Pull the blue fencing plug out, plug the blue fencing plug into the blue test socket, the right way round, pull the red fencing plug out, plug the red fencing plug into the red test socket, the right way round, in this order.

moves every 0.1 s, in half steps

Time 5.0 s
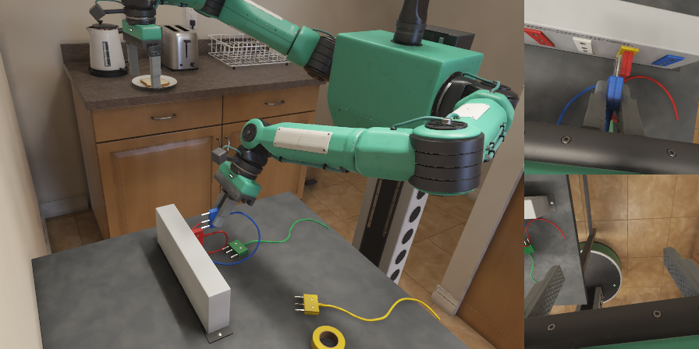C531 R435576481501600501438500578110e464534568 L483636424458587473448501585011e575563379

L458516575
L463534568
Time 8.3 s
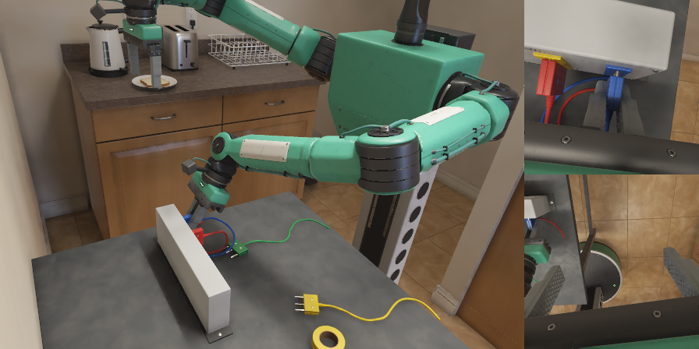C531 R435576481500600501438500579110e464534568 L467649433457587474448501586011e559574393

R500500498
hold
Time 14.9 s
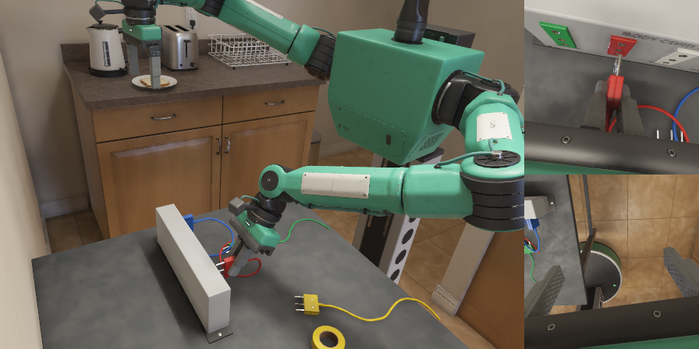C531 R435576481501600501438500579110e464533568 L495649399458587474448500585011e593569368

L502498502
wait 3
L500498500
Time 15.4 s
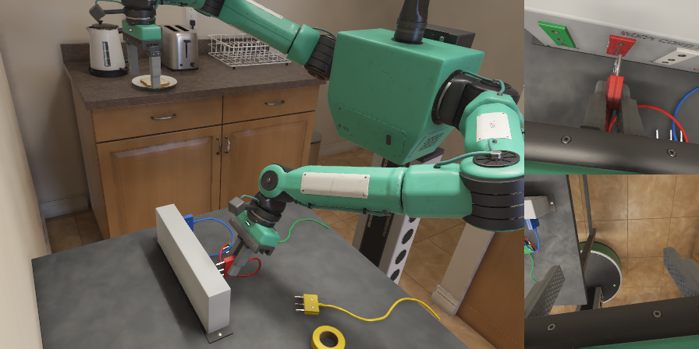C531 R435576481501600501438500579110e464533568 L495649399458587474448500585011e592570368

L498498498
L497498496
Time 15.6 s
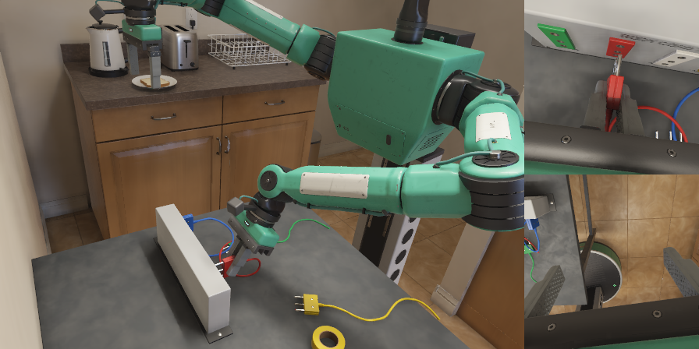C531 R435576481501600501438500579110e464533568 L494649399458587474448500585011e592570368

L495498495
L493498495
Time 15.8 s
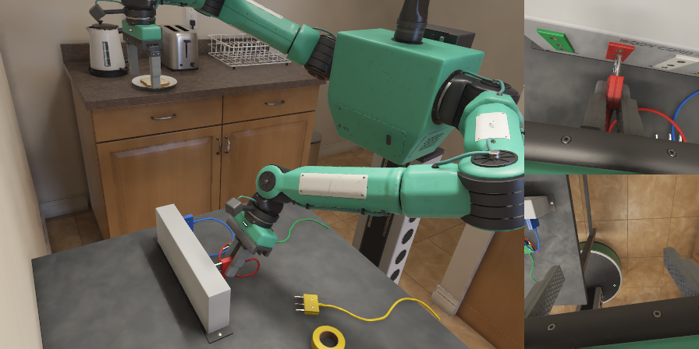C531 R435576481501600501438500579110e464533568 L493649399458587474448500585011e592570368

L493498495
L493498495
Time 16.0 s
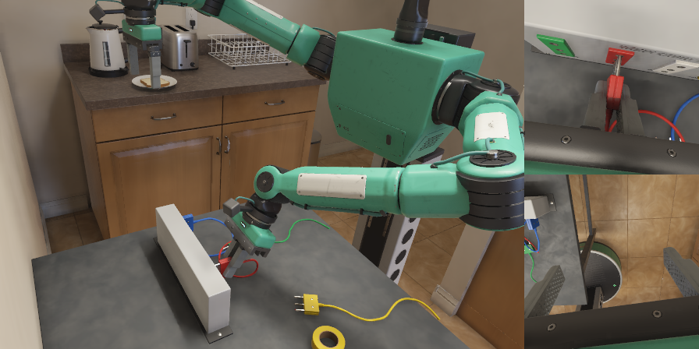C531 R435576481501600501438500579110e464533568 L492649398458587474448500585011e591570369

L491498495
L491498495
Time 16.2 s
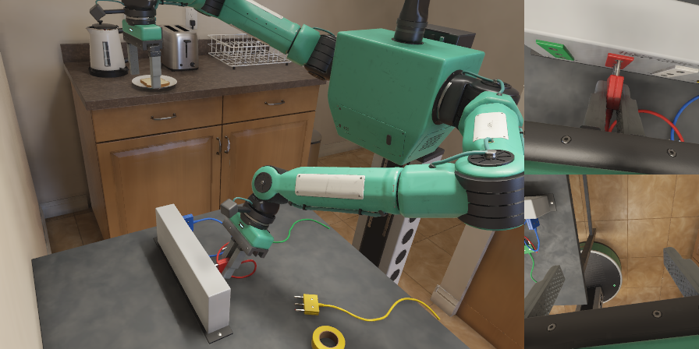C531 R435576481500600501438500578110e464533568 L491649397458587474448500585011e591570369

L491498493500500502500
L487498492
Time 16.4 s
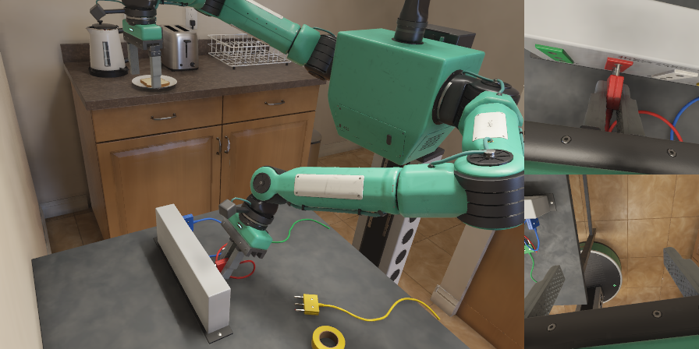C531 R435576481501600501438500579110e464533568 L491649397458587474448500585011e590570369

L487498492498500502500
L489498493
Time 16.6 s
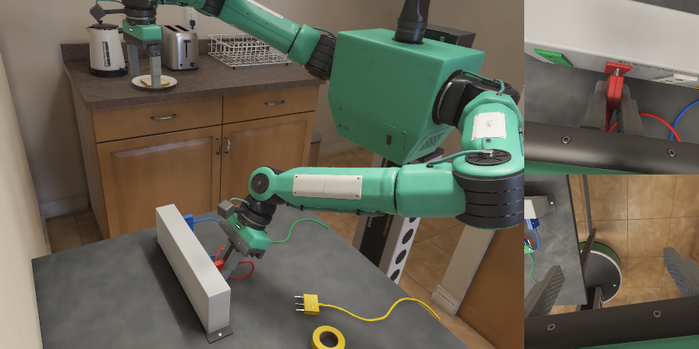C531 R435576481500600501438500579110e464533568 L490649396458587474448500585011e590570369

L485498490
L481498488498500504500
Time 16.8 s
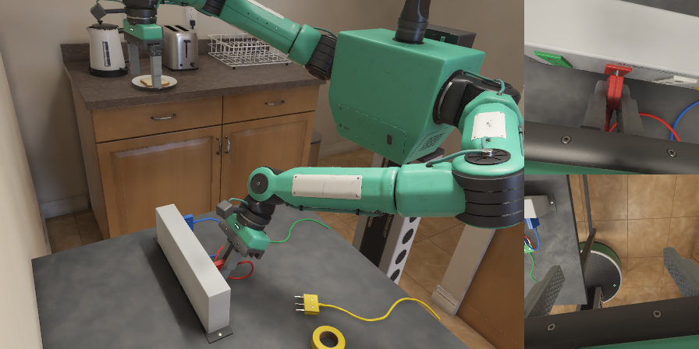C531 R435576481500600501438500579110e464533568 L490649396458587474448500585011e589570370

L479498487
hold
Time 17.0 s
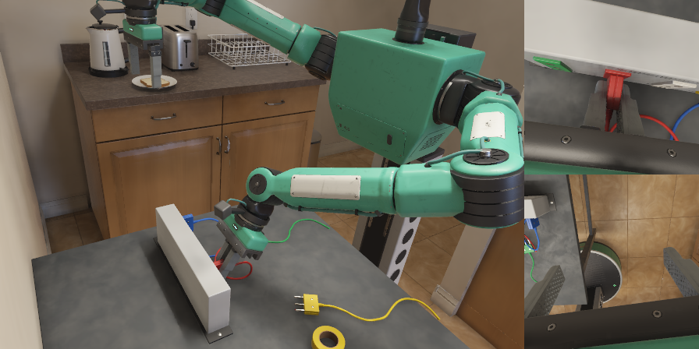C531 R435576481500600501438500579110e464533568 L489649396458587474448500585011e589570370

L500500500500500500500
L500498500500500502500
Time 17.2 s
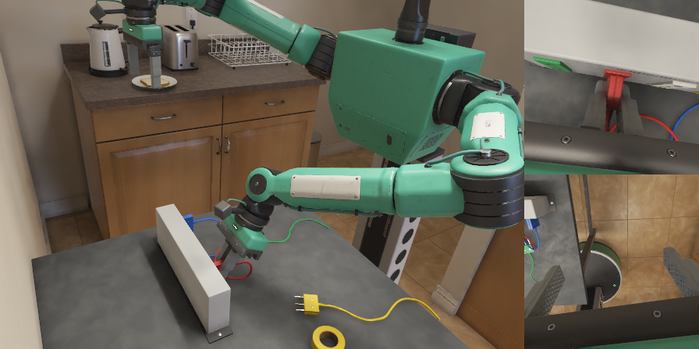C531 R435576481501600501438500579110e464534568 L489649396458587474448500585011e589570370

hold
hold
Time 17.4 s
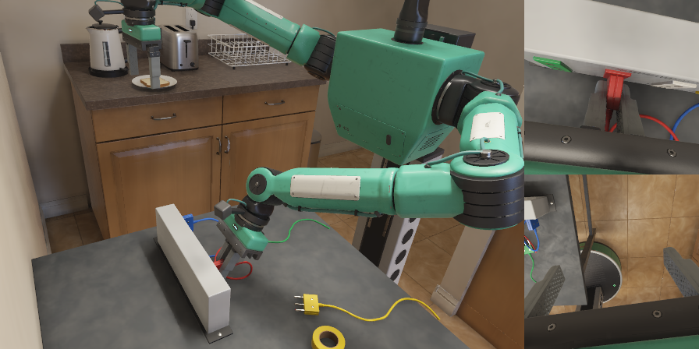C531 R435576481501600501438500579110e464533568 L489649396458587474448500585011e589570369

L498498500
hold
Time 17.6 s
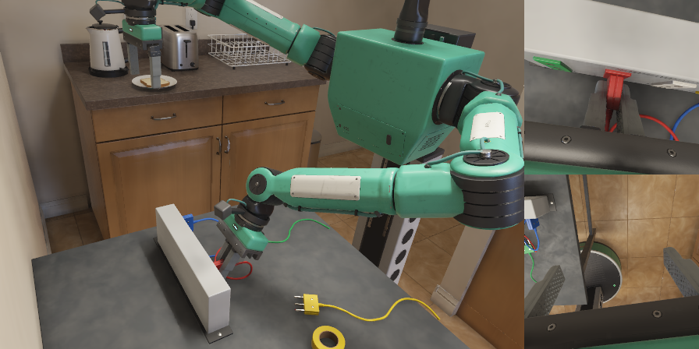C531 R435576481501600501438500578110e464533568 L489649396458587474448500585011e589570369

hold
L502498502
L506498503500500500500
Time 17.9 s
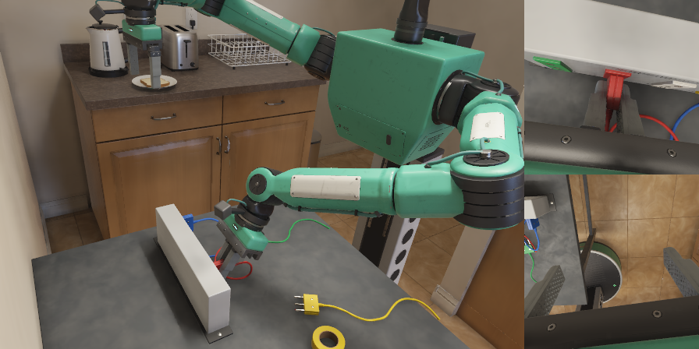C531 R435576481501600501438500579110e464533568 L489649396458587474448500585011e589570369

hold
hold
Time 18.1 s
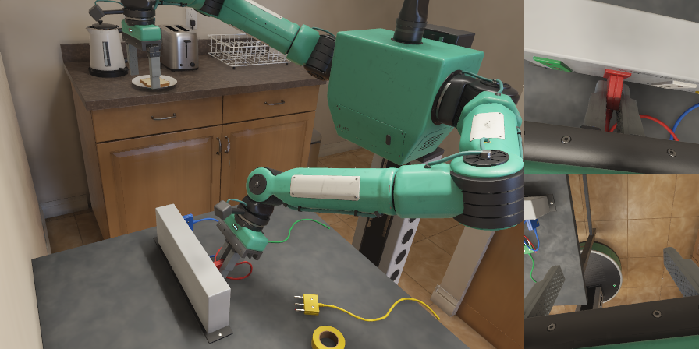C531 R435576481501600501438500579110e464533568 L489649396458587474448500585011e590570369

hold
L504498502500500500515
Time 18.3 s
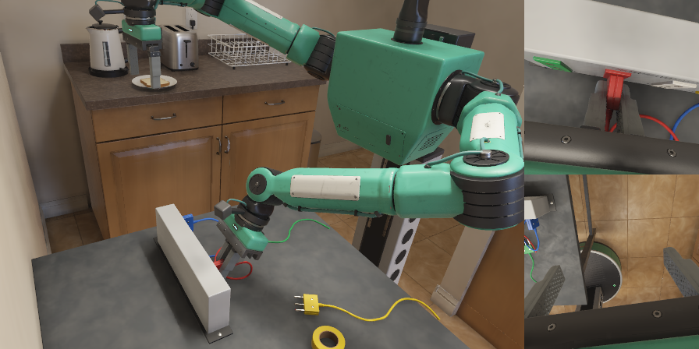C531 R435576481501600501438500579110e464533568 L489649396458587474448500585011e589570369

L502498502500500500523
hold
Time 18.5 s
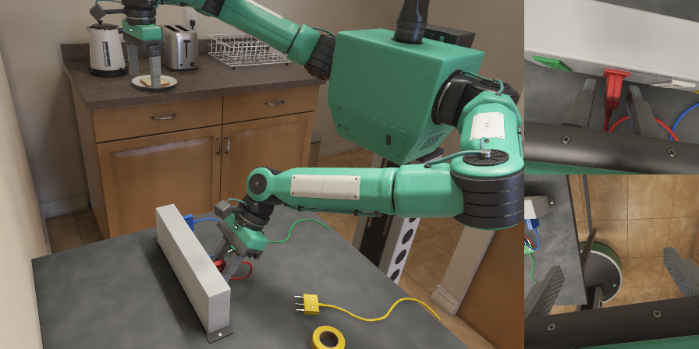C531 R435576481501600501438500579110e464533568 L489649396458587474448500585034e589570369

hold
hold
L506494501
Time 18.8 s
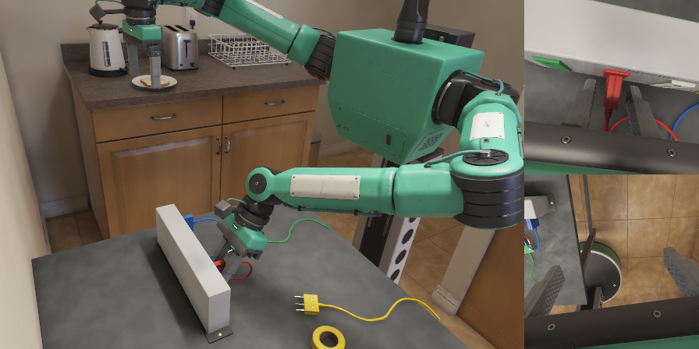C531 R435576481501600501438500579110e464533568 L489649396458587474448500585034e589570370

L517472508
L528444516500500500511
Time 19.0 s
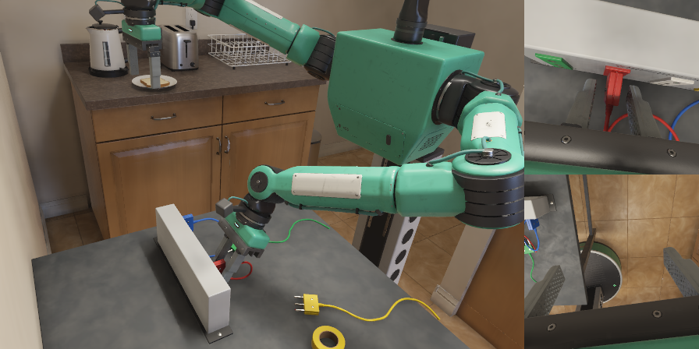C531 R435576481501600501438500579110e464533568 L490647397458587474448500585034e590569369

L536422519
L536410521500500500540
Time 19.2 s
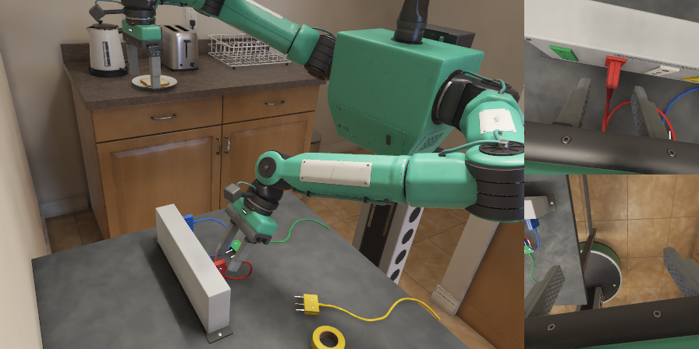C531 R435576481501600501438500579110e464533568 L494639399458587474448500585045e593564368

L532404518500500500540
L527406513500500500540
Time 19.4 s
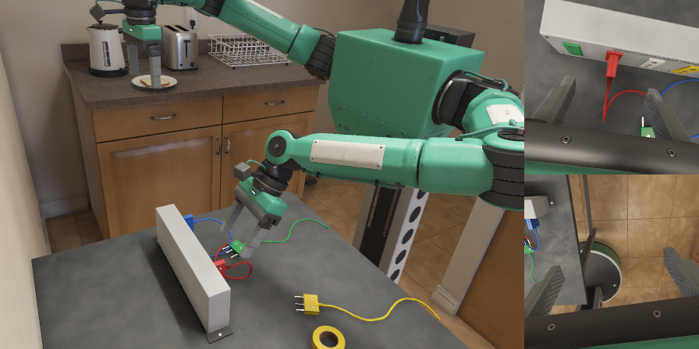C531 R435576481501600501438500579110e464533568 L497628401457587474448500585085e596559367

L519420510500500500525
L513440508
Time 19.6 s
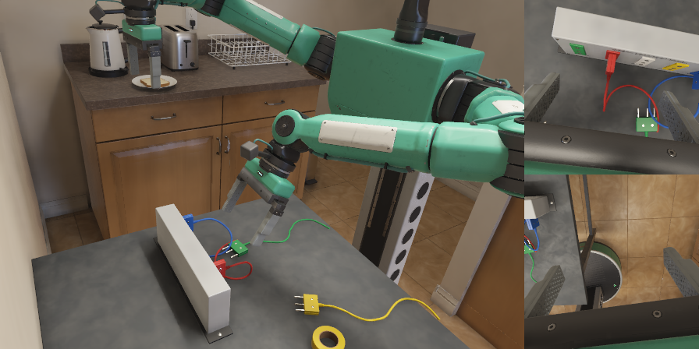C531 R435576481501600501438500579110e464533568 L499619402457586474448500585110e599554367

L509468505
hold
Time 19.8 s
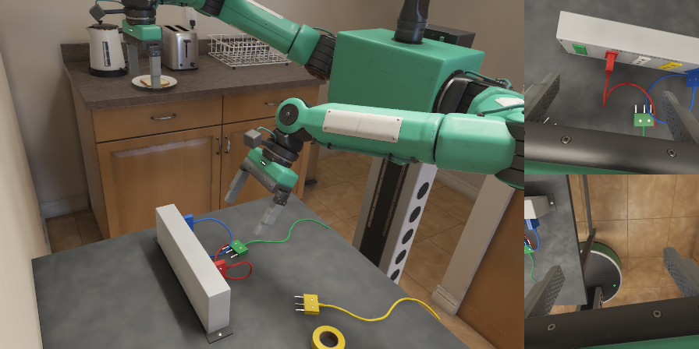C531 R435576481501600501438500579110e464533568 L500615403457587474448500585110e600552367

L502496500
hold
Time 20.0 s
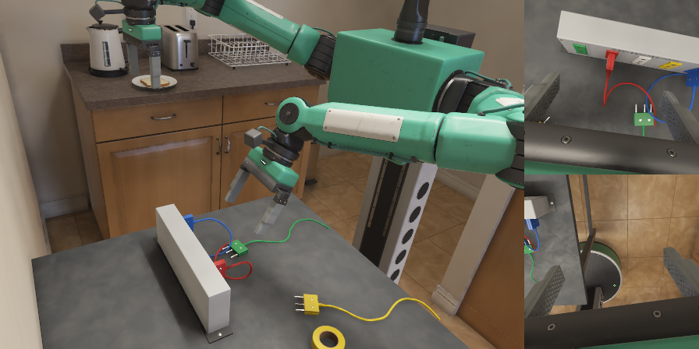C531 R435576481501600501438500579110e464533568 L500615403458587474448500585110e600552367

L502498500
hold
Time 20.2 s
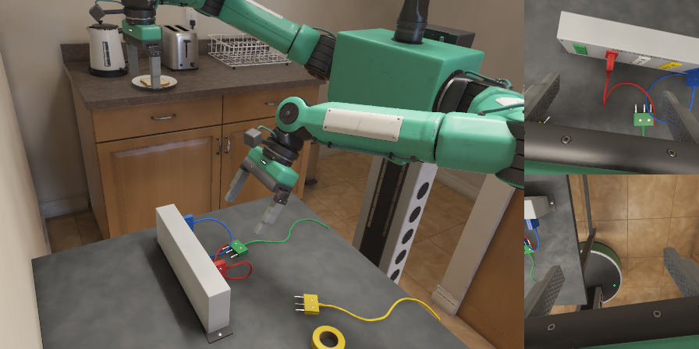C531 R435576481501600501438500579110e464533568 L500615403457587474448500585110e600552367

hold
hold
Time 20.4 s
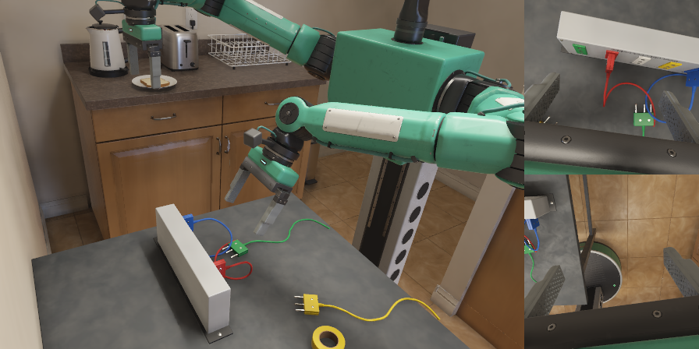C531 R435576481501600501438500579110e464533568 L500615403457587474448500585110e600552367

hold
hold
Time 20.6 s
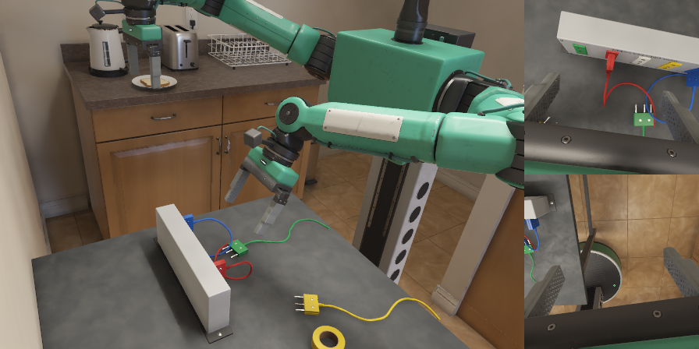C531 R435576481501600501438500579110e464533568 L500615403457587474448500585110e600552367

hold
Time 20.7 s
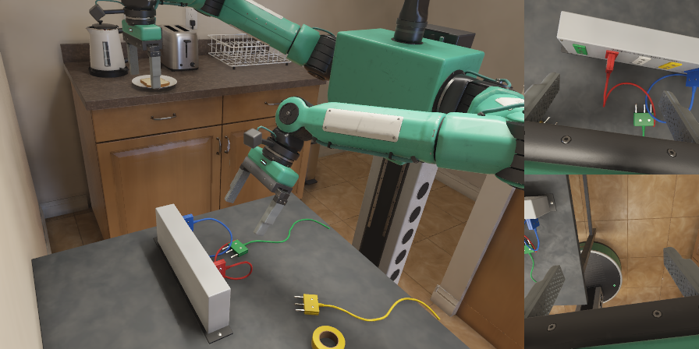C531 R435576481501600501438500579110e464533568 L500615403457587474448500585110e600552367

hold
L502498500
done
